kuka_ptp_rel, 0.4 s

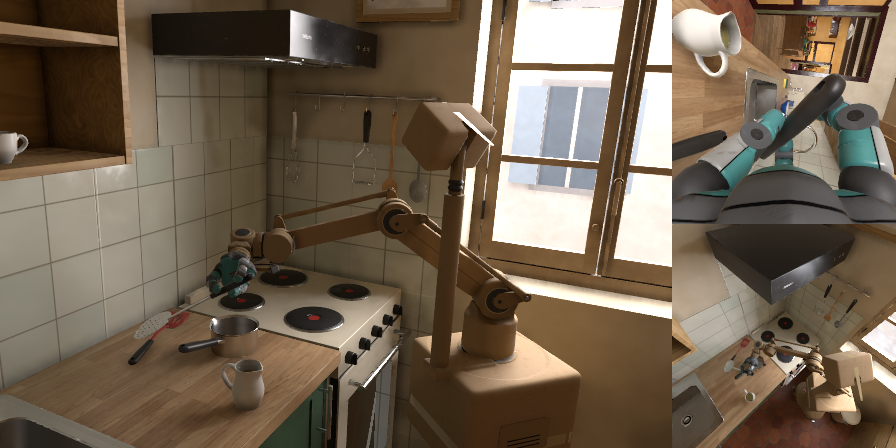R joints -70 55 106 76 92 -62, 76 744 1144, -92 30 -24, -5 51 86, 34, tips 0 -11 120, 35 20 120, -28 16 120. Torso joints 81. Camera -1180 927 1628, 91 -33 -24, -33 -94 4

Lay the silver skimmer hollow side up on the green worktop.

PTP_REL {A1 -4.12, A2 7.11, A3 -0.32, A4 -7.01, A5 6.07, A6 -8.90}
GRIP(19.9)
